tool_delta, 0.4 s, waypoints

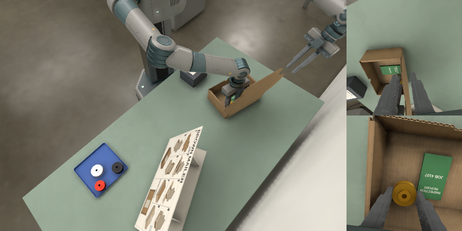R 261 959 565, 5 99 -9, 86 0 52, 47. L 505 765 637, -45 88 -16, 51 12 -85, 24. Base. Camera 1000, -4 88 47, 100 5 0

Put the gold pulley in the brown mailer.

R501499513500500500491 L500500500500500500500 B500500500
